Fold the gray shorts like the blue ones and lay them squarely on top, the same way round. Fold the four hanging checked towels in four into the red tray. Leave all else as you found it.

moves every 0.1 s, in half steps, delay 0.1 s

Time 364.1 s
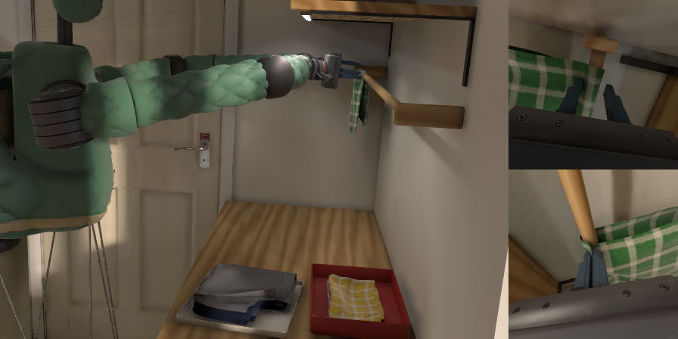C514 R590546783597508522491600500002e504539646 L599546832599507508507400499036e417551831

L510498495
L508498495
L505498494
hold
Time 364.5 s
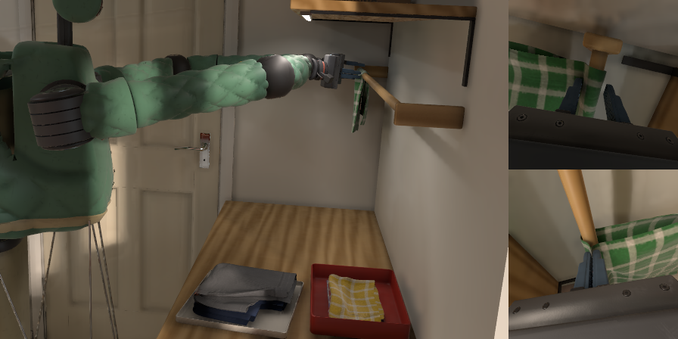C514 R589546783597508522491600500002e504539646 L602547832599507508507400499036e419550830

hold
hold
hold
hold
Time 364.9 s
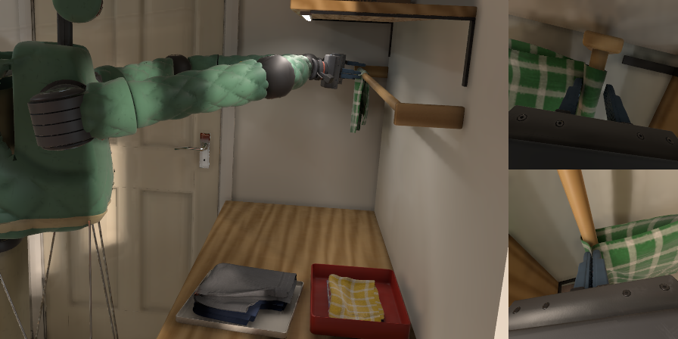C514 R589546783597508522491600500002e504539646 L602547832599507508507400499036e420550830

L497498494
hold
hold
hold
